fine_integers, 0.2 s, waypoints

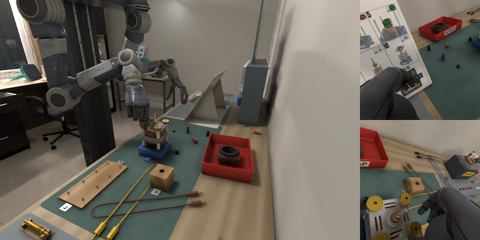R 403 -93 936, 0 0 -100, 85 -53 0, 25, tips 15 19 124, 15 75 126, 6 44 74, -10 40 66, -21 39 60. L 242 306 903, 1 -43 -91, -100 -2 -1, 95, tips 15 8 124, 21 -101 126, 4 -102 125, -13 -102 121, -28 -100 105. Base. Camera 855 -502 1202, -53 75 -39, 81 59 2
40271,-9302,93630,27459,15211,2,2516,1466,1901,12432,1518,7464,12550,626,4370,7395,-978,4001,6580,-2104,3926,5983,24154,30637,90302,20003,-19633,4517,9515,1513,831,12416,2061,-10148,12551,352,-10219,12523,-1303,-10221,12148,-2784,-9997,10468,0,0,0

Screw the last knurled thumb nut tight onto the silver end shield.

43223,-9529,93542,27462,15189,70,2457,1574,2074,12454,1537,7394,12555,668,4389,7342,-983,4089,6567,-2167,3937,5939,24159,30687,90287,20143,-19524,4442,9594,1510,810,12421,2056,-10144,12552,354,-10237,12522,-1301,-10239,12145,-2808,-10100,10442,14,-2,-2
